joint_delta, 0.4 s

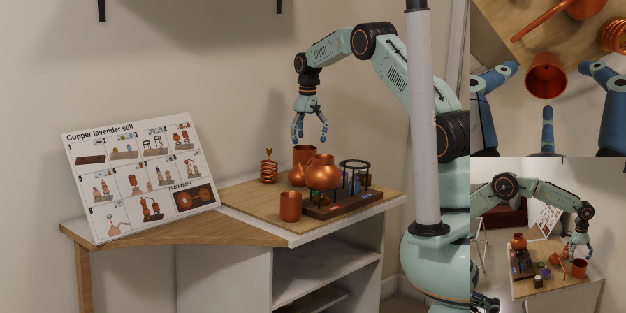R joints 15 42 62 3 68 -48, 592 -163 135, -1 1 -100, 85 53 -1, 93, tips 0 -55 146, 47 27 146, -47 27 147. Torso joints 256. Base. Camera -761 1359 640, 72 -64 -27, -66 -75 0

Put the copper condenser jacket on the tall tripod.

R506543442499509495501t500500500i500500500m500500500 B500500500
